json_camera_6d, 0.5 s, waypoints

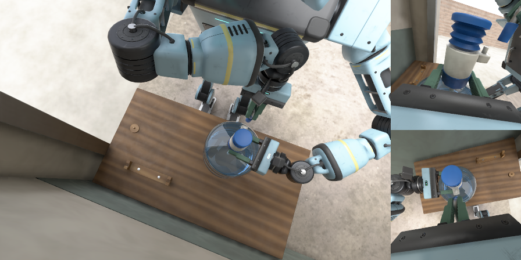R 162 -45 640, -14 58 80, -94 -33 8, 9. L 136 44 743, -88 -41 25, 46 -86 22, 58. Base. Camera 1053, 0 -24 -97
{"right": {"position": [0.162, -0.045, 0.640], "rotation": [-0.312, 0.741, -0.595, -0.940, -0.333, 0.078], "gripper": 0.009}, "left": {"position": [0.136, 0.044, 0.743], "rotation": [-0.123, -0.306, -0.944, 0.465, -0.858, 0.218], "gripper": 0.058}, "base": [0.000, 0.000, 0.000]}

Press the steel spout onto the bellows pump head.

{"right": {"position": [0.160, -0.039, 0.639], "rotation": [-0.311, 0.740, -0.596, -0.940, -0.331, 0.080], "gripper": 0.000}, "left": {"position": [0.136, 0.045, 0.745], "rotation": [-0.123, -0.306, -0.944, 0.464, -0.859, 0.217], "gripper": 0.048}, "base": [0.000, 0.000, 0.000]}
